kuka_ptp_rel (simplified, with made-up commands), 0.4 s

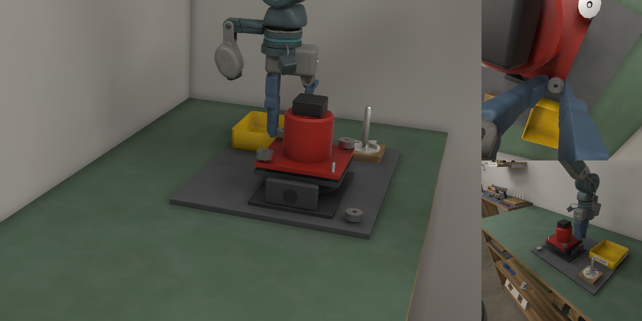R joints -6 49 83 0 48 73, 665 64 88, 0 0 -100, 92 38 0, 24. Torso joints 256. Camera 40 1086 488, 53 -77 -36, -82 -58 4

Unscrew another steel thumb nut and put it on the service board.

PTP_REL {A1 -0.95, A2 -0.55, A3 0.95, A4 -0.01, A5 -0.66, A6 -42.61}
GRIP(0.0)
